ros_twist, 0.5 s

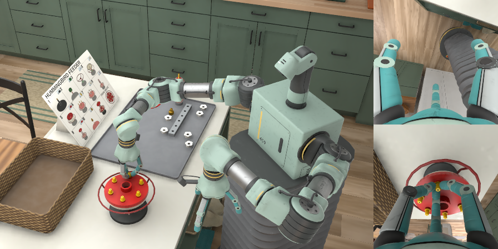R 537 -289 139, 5 1 -100, -23 97 0, 7, tips 0 -8 146, 14 10 145, -8 6 146. L 429 143 324, 0 0 -100, 0 -100 0, 142, tips 0 82 147, 71 -41 147, -71 -41 147. Base. Camera 921 884 1362, -37 -68 -63, -88 47 1

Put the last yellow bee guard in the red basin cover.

right_twist: {linear: {x: -0.005, y: -0.004, z: 0.035}, angular: {x: 0.00, y: 0.00, z: 0.00}}
right_gripper: {position: 0.017}
right_thumb: {thumb_x: 0.002, thumb_y: -0.022, thumb_z: 0.005}
right_index: {index_x: 0.021, index_y: 0.011, index_z: 0.006}
right_middle: {middle_x: -0.022, middle_y: 0.013, middle_z: 0.007}
left_twist: {linear: {x: 0.000, y: 0.000, z: 0.000}, angular: {x: 0.00, y: 0.00, z: 0.00}}
left_gripper: {position: 0.142}
left_thumb: {thumb_x: 0.000, thumb_y: 0.000, thumb_z: 0.000}
left_index: {index_x: 0.000, index_y: 0.000, index_z: 0.000}
left_middle: {middle_x: 0.000, middle_y: 0.000, middle_z: 0.000}
cmd_vel: {linear: {x: 0.000, y: 0.000}, angular: {z: 0.000}}
